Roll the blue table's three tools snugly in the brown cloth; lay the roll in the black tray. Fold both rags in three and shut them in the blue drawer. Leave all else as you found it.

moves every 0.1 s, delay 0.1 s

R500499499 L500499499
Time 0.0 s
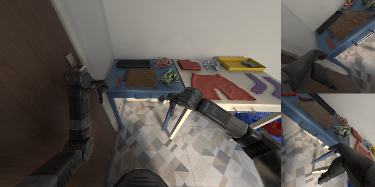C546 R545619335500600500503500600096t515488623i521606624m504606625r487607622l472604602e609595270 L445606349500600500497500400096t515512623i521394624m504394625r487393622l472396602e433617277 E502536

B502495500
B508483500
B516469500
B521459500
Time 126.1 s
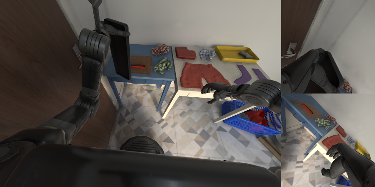C557 R593615317500600500491500600050t515514624i521579625m504579625r487579622l473582610e638553228 L473552371554532578582503442096t516524617i522383616m505383620r488384617l471390598e435606299 E505555

hold
hold
B500498500
B500489500
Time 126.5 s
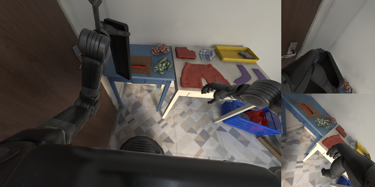C557 R593615317500600500491500600050t515514624i521579625m504579625r487579622l473582610e638553228 L473552371554532578582503442096t516524617i521383616m504384620r488384617l471390598e435606299 E505555

B500475500
B500461500
B500452500
B500448500
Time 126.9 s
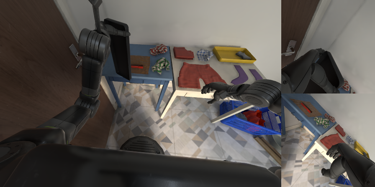C557 R594614317501600500491500600050t515514624i521579625m504579625r487579622l473582610e641553228 L474552371554532578581502442096t516524617i521383616m504383620r488384617l471390598e437606299 E505555

B500451501
B500459501
B500471500
B500485500
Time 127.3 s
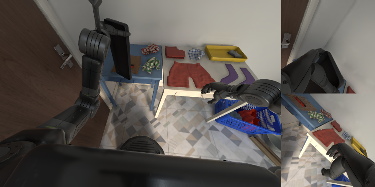C557 R593616317499600500491500600050t515514624i521579625m504579625r487579622l473582610e638553228 L473551371554532578582503442096t516524617i521383616m504384620r488384617l471390598e435606299 E505555

hold
hold
hold
hold
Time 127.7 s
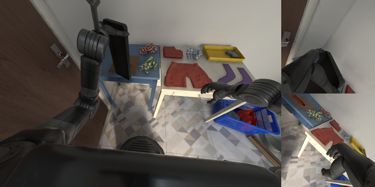C557 R593615317500600500491500600050t515514624i521579625m504579625r487579622l473582610e638553229 L472552372554532578582503442096t516524617i521383616m504384620r488384617l471390598e434607299 E505555

hold
hold
hold
hold
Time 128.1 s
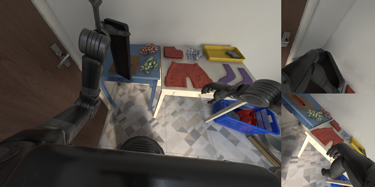C557 R593615317500600500491500600050t515514624i521579625m504579625r487579622l473582610e638553228 L473552371554532578582503442096t516524617i521383616m504384620r488384617l471390598e435606299 E505555

hold
hold
R499504495500499500500 L498511498500501499500
R500509491500497500500 L497523496500503499500
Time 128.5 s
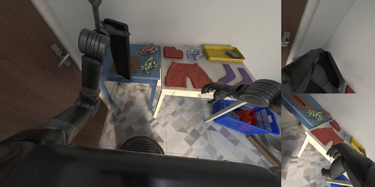C557 R593615317500600500491500600050t515514624i521579625m504579625r487579622l473582610e638553228 L473552371554532578582503442096t516524617i521383616m504384620r488384617l471390598e435606299 E505555

R499512488500496500500 L495532495500504499500
R498511488500496500500 L495531495501504499500e484521471
R498511488500497500500 L495531496501503499500e483519470
R499512489500497500500 L495531496501504498500e484517470
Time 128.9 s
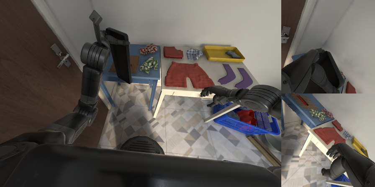C557 R593619314500600500487500599050t515514624i521579625m504579625r487579622l473582610e638551225 L472562370558531575579502439096t516524617i521383616m504384620r488384617l471390598e430614290 E505555

R499512489500496500500 L495532496500504498500e486517469
R499512489500496500500 L496532496500504498500e486515469
R499511489500497500500 L496531496501503499500e486512470
R499512489500497500500 L495531496501503499500
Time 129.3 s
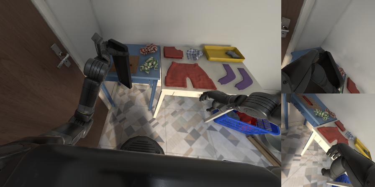C557 R593624309500600500482500598050t515514624i521579625m504579625r487579622l473582610e638550223 L471575369562529572576501435096t516524617i521383616m504384620r488384617l471390598e425620278 E505555

R499512489500497500500 L495532496500504499500
R499512489500496500500 L495531496500504499500
R499512489500496500500 L496532496500504498500
R499511490500497500500 L496531496501503498500
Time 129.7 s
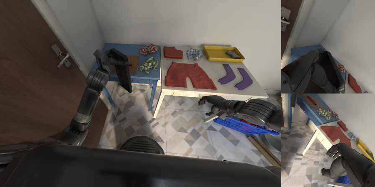C557 R593629305500600500478500598050t515514624i521579625m504579625r487579622l473582610e638548222 L470587367566528569572500431096t516524617i521383616m504384620r488384617l471390598e420624267 E505555

R499511492500497499500 L496529497e492504478
R499511494 L496526498500501500500t495483506i501522508m501515503e495503482
R499511495500498500500 L497524499e498503485
R498511495500498500500 L497525500e502504484
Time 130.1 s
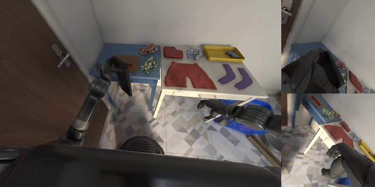C557 R593634302500600500474500597050t515514624i521579625m504579625r487579622l473582610e638548221 L469599366569526568570500429096t515525617i521382616m504384620r488384617l471390598e417626258 E505555

R498511495500497500500 L498525499e502504485
R498510496 L497525499e503503486
R499510496500498500500 L497524499t497483506m500514503r500512504e504503486
R499510496500498500500 L497524499e504503487
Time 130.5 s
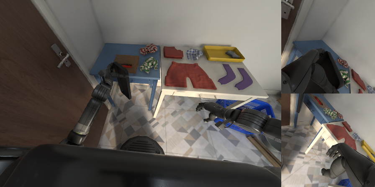C557 R593639300500600500471500596050t515514624i521579625m504579625r487579622l473582610e638549222 L468609365569527567570500428096t514526616i522383617m505384620r488384617l471390598e418627252 E505555

R499511495500498500500 L498524499e505503488
R499511495499498500500 L498526499e505503488
R499510496500498500500 L497525500e506503489
R498510496500498500500 L497525499e506503489
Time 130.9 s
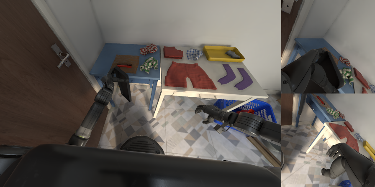C557 R593643298500600500469500595050t515514624i521579625m504579625r487579622l473582610e638550223 L467619365569527567570500428096t514526616i522383617m505384620r488384617l471390598e419629247 E505555

R498511495500498500500 L497524499t498483506i499522507e507503490
R499510496500498500500 L497525499e508503490
R499511496500498500500 L497525499e509503491
R499511495500498500500 L497525499e509503492
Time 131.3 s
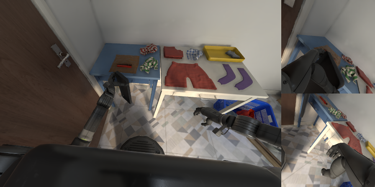C557 R593647296500600500466500594050t515514624i521579625m504579625r487579622l473582610e638551224 L467628364569527567570500428096t515526616i522383617m505384620r488385617l471390598e422630243 E505555

R499510495500498500500 L497524499e509503493
R499510496500498499500 L497525499e510503494
R498510496500497499500 L497524500e511502495
R498511496 L498525500e512502495
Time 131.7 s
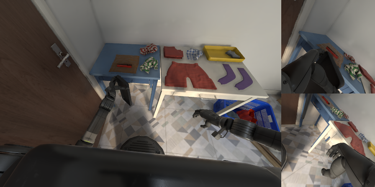C557 R593652294500600500463500593050t515514624i521579625m504579625r487579622l473582610e638553224 L466638364569527567570500428096t515526616i521383617m505384620r488385617l471390598e426631240 E505555

R499511496500498500500 L498525499e513502496
R499511495499498500500 L497525499e513503496
R499510495499498500500 L497524499e513502497
R498510496500498500500 L497525499e513502498
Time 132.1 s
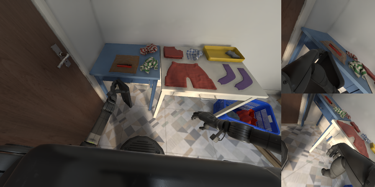C557 R592656292500600500460500592050t515514624i521579625m504579625r487579622l473582610e638555226 L465648363569527567570500428096t515526616i521383617m505384620r488385617l471390598e431632238 E505555

R499510496500498500500 L497524499e514502499
R499511495500498500500 L497525499e514502500
R499510495500498500500 L498524500
R499511496500498500500 L498524500
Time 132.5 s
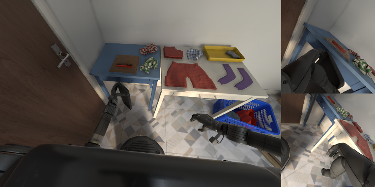C557 R592661290500600500458500591050t515514624i521579625m504579625r487579622l473582610e638557227 L464658363569527567570500428096t516526616i521383617m504384620r488385617l471390598e436633238 E505555

R499511496500498500500 L497525500
R499511496500497500500 L497525499
R499510496 L497525499
R498510495500498500500 L498524499e516501507
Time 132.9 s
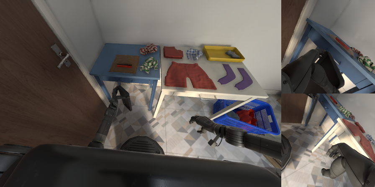C557 R592665288500600500455500589050t515514624i521579625m504579625r487579622l473582610e638559228 L464668362569527567570500428096t516526616i521383617m504384620r488385617l471390598e441633239 E505555

R498510495500498500500 L497524499e516500509
R499510496500498500500 L498525499e514500511
R500510496500498500500 L497525500e508499513
R499510496500498500500 L497524499e504500513
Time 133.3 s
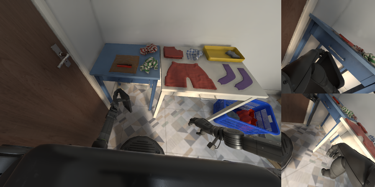C557 R592670286500600500453500588050t515514624i521579625m504579625r487579622l473582610e638562229 L463678362569526567570500428096t516526616i521383617m504384620r488385617l471390598e446633243 E505555

R499507497 L498515500e501499509
Le500500503
hold
hold
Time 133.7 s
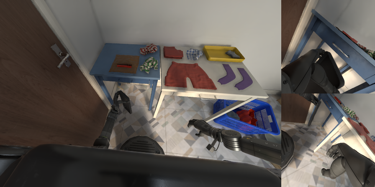C557 R591673285499600500451500587050t515514624i521579625m504579625r487579622l473582610e637564229 L462684362569527567570500429096t516526616i521383617m504384620r488385617l471390598e447633247 E505555

hold
hold
R499499501
R499499503
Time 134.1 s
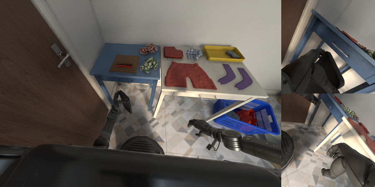C557 R591673285500600500451500587050t515514624i521579625m504579625r487579622l473582610e637564229 L462684362569527567570500429096t516526616i521383617m504384620r488385617l471390598e447633246 E505555

hold
L500500501
hold
hold
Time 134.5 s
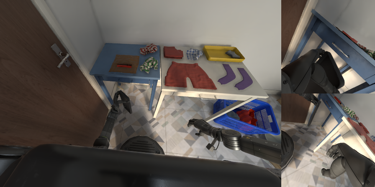C557 R591673285500600500451500587050t515514624i521579625m504579625r487579622l473582610e637564229 L462684362569527567570500429096t516526616i521383617m504384620r488385617l471390598e447633246 E505555

hold
R499501501 L499501500
R499506500e500507500 L499506500t495483506r501512504e495506499
R500513500e500514499 L499514500e492514499
R499520500e500521499 L499522499e491522499
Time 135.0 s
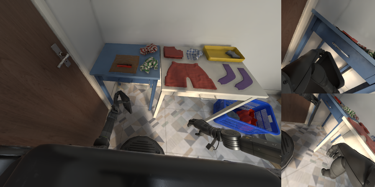C557 R591673285500600500451500587050t515514624i521579625m504579625r487579622l473582610e637564229 L463685361569527567570500429096t515526616i521383617m504384620r488385617l471390598e447633247 E505555

R499525500499500500500e500526500 L499527499e492524501
R499527500e500528501 L499529500e494525502
R500527500e500527501 L499528501e495525502
R500525500e501525502 L499525500499500500500e495526499
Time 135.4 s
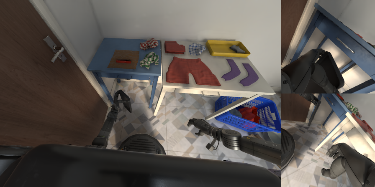C558 R591674282499600499451500587050t515514624i521579625m504579625r487579622l473582610e637565226 L462686358569527567570500429096t515526616i521383617m504384620r488385617l471390598e444632244 E505555

R499522501e501522502 L500523500e495525497
R499521501e501521503 L500522500e496525498
R499522500e501522504 L499523500e496525499
R500521500e501520504 L499521500e496524498
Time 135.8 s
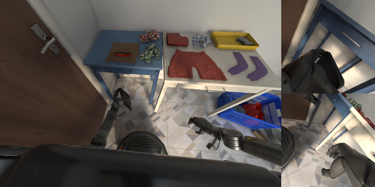C561 R591673277499600499451500587050t515514624i521579625m504579625r487579622l473582610e637563222 L462685353569528567570499429096t515526616i521383617m504384620r488385617l471390598e441632239 E505555

R500522500e501521504 L499522500e496524499
R499523500e501522505 L500523500e496525499
R499521501e501520506 L500521501e496525499
R499520501e502519507 L500520501e495525498
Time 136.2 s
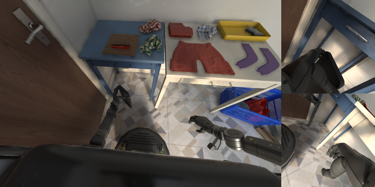C563 R590671271499600499451500587050t515514624i521579625m504579625r487579622l473582610e637561218 L461684347569528567570499429096t515526616i521383617m504384620r488385617l471390598e439631233 E505555

R499518501e502516509 L499518501501500500500e495525497
R499514501e503511513 L499513501e494525495
R499507502501500499500e502505510 L499505502e495516496
R500501502 L500499502e496506499
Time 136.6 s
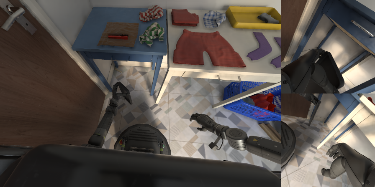C567 R589667265499600499451500587050t515514624i521579625m504579625r487579622l473582610e637556215 L460680341569527567570500429096t515526616i521383617m504384620r488385617l471390598e437629225 E505555

hold
hold
hold
R499500500
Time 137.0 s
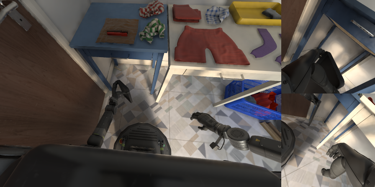C567 R590666264500600500451500587050t515514624i521579625m504579625r487579622l473582610e637554215 L460677340569527568570500429096t515526616i521383617m504384620r488385617l471390598e436629223 E505555

B501500500
B509504500
B523510500
B537516500
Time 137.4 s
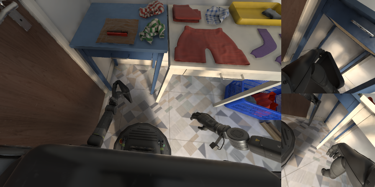C567 R589666265500600500451500587050t515514624i521579625m504579625r487579622l473582610e637554216 L460677340569527568570500429096t515526616i521383617m504384620r488385617l471390598e435629224 E505555

Lt497483506 B546520501
L499502502 B545520501
B536516500
L500497497501500500500 B522509500
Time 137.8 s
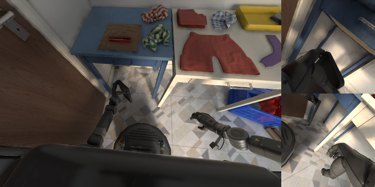C567 R590666264500600500451500587050t515514624i521579625m504579625r487579622l473582610e637554214 L460678340569527567570500429096t515526616i521383617m504384620r488385617l471390598e436629223 E505555

hold
hold
hold
hold
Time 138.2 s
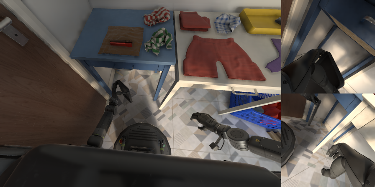C567 R589666264500600500451500587050t515514624i521579625m504579625r487579622l473582610e637554215 L460677339569527568570500429096t515526616i521383617m504384620r488385617l471390598e436629223 E505555

hold
hold
hold
hold
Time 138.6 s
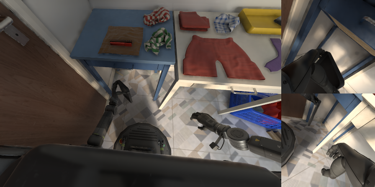C567 R589666264500600500451500587050t515514624i521579625m504579625r487579622l473582610e637554215 L460677340569527568570500429096t515526616i521383617m504384620r488385617l471390598e436629223 E505555

hold
R499503500e500504502 L499504499e499504500
R499510499499500500500e501509505 L499512499499500500500e497510500
R499519499e501516510 L499521498e496519499
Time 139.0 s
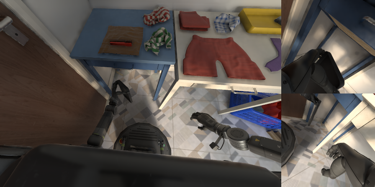C567 R589666263500600500451500587050t515514624i521579625m504579625r487579622l473582610e637553215 L460678339569527568570500429096t515526616i521383617m504384620r488385617l471390598e436628223 E505555

R499525500e501521512 L500526499e496525500
R499529500499500500500e501526512 L500531499e496527501
R500528499e501524513 L500529500500500500500e496526502
R500525499e502521515 L499526499e497526500
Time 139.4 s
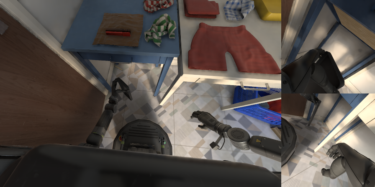C571 R589665256500600498451502587050t515514624i521579625m504579625r487579622l473582610e637550212 L459677331568528568570500429096t515526616i521383617m504384620r488385617l471390598e434625216 E505555

R499522500e502519516 L499522499e498526498
R499522500e502519517 L499522499e498526497
R499522500e502519518 L500522500e498526498
R500521500e501519518 L500521500e498526498
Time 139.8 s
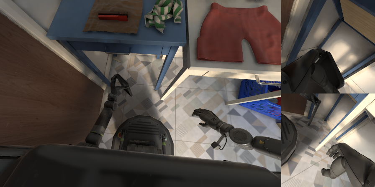C575 R588661248500600498450502587050t515514624i521579625m504579625r487579622l473582610e637545210 L459674323568528568570500429096t515526616i521383617m504384620r488385617l471390598e432622207 E505555

R499520499e501518519 L500520500e498526497
R500521500e501519520 L499520500e498527497
R499521500e501520521 L499520501e498527497
R499520501e501520520 L499519501e498527498
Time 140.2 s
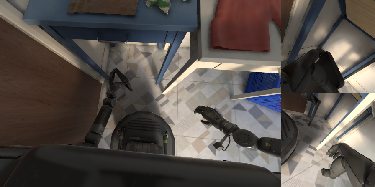C580 R587655239500600498450502587050t515514624i521579625m504579625r487579622l473582610e637537209 L458668314568528568571499429096t515526616i521383617m504384620r488385617l471390598e431617198 E505555

R499517501501500500500e500518521 L499516501e498526497
R500512501e499513523 L500510502501500499500e499525495
R500505501502500500500e499506515 L500501502502500499500e499517497
R500500501 L500497502e499507499
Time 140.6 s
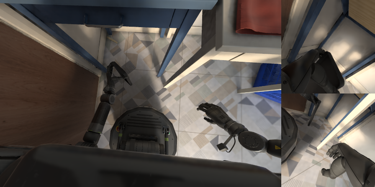C584 R587645231500600499450501586050t515514624i521579625m504579625r487579622l473582610e637528209 L457658305568527568571500430096t515526616i521383617m504384620r488385617l471390598e430612187 E505555

Le499500501
R500500499
hold
hold
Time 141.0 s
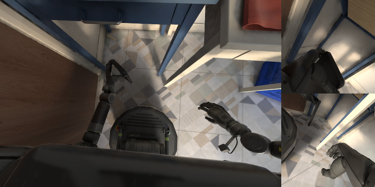C585 R587644231500600500450500587050t515514624i521579625m504579625r487579622l473582610e636527210 L457656305568526569571500430096t515526616i521383617m504384620r488385617l471390598e429612186 E505555

B500500498
B503503488
B507506471
B511510452
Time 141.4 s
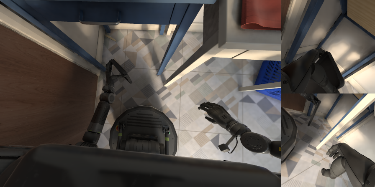C585 R587644231500600500450500587050t515514624i521579625m504579625r487579622l473582610e636527211 L457656305568526569571500430096t515526616i521383617m504384620r488385617l471390598e429612185 E505555

B513512442
B514512441
L500499499 B512510452
B508506468
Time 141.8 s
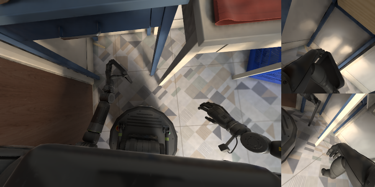C585 R587644231500600500450500587050t515514624i521579625m504579625r487579622l473582610e636527211 L457656305568526568571500430096t515526616i521383617m504384620r488385617l471390598e430612184 E505555

hold
hold
hold
hold
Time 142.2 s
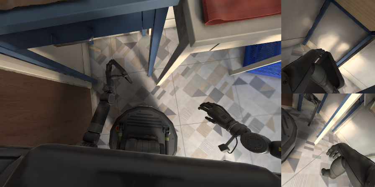C585 R587644231500600500450500587050t515514624i521579625m504579625r487579622l473582610e636527210 L457656305568526569571500430096t515526616i521383617m504384620r488385617l471390598e429612186 E505555

hold
R500499498 L492501504501497499500
R500499496 L485502508502495499500
R500499494 L480503511502493499500
